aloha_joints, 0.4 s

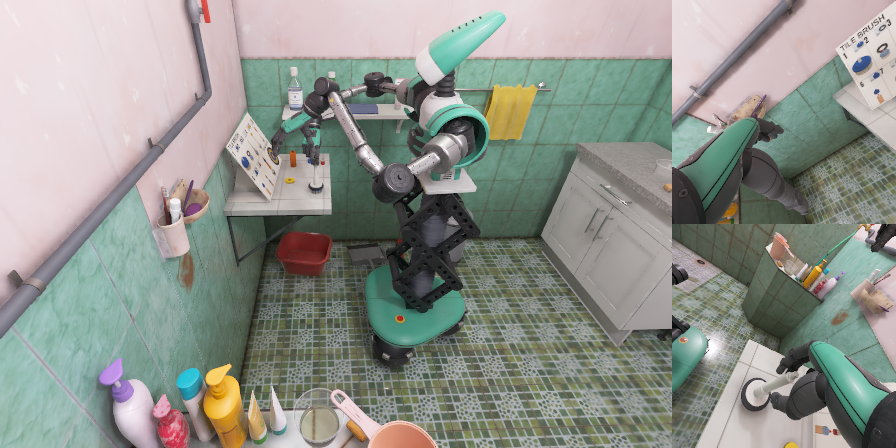R joints 93 57 -100 93 122 -56 -57, 483 -176 974, -3 2 -100, 16 99 1, 27, tips 15 26 124, 24 68 125, 6 69 125, -10 40 66, -21 39 59. L joints 74 41 -38 103 53 -104 38, 537 203 1194, 0 0 -100, -100 0 0, 96, tips 15 12 123, 21 -106 124, 4 -106 125, -13 -107 122, -28 -104 102. Torso joints 314. Base. Camera 435 1240 1660, -2 -81 -59, -100 2 1
[1.291, 0.714, -0.666, 1.789, 0.917, -1.809, 0.663, 1.00, 0.015, 0.012, 0.123, 0.021, -0.106, 0.124, 0.004, -0.106, 0.125, -0.013, -0.107, 0.122, -0.028, -0.104, 0.102, 1.620, 0.997, -1.751, 1.628, 2.122, -0.980, -0.994, 0.29, 0.015, 0.026, 0.124, 0.024, 0.068, 0.125, 0.006, 0.069, 0.125, -0.010, 0.040, 0.066, -0.021, 0.039, 0.059, 0.314, 0.000, 0.000, 0.000]

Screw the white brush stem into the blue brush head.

[1.292, 0.714, -0.665, 1.791, 0.918, -1.811, 0.664, 1.00, 0.015, 0.012, 0.123, 0.021, -0.106, 0.124, 0.004, -0.106, 0.125, -0.013, -0.107, 0.122, -0.028, -0.104, 0.102, 1.545, 0.703, -1.640, 1.225, 2.205, -1.544, -1.713, 0.28, 0.016, 0.026, 0.124, 0.024, 0.067, 0.125, 0.006, 0.069, 0.125, -0.010, 0.040, 0.065, -0.021, 0.039, 0.059, 0.314, 0.000, 0.000, 0.000]
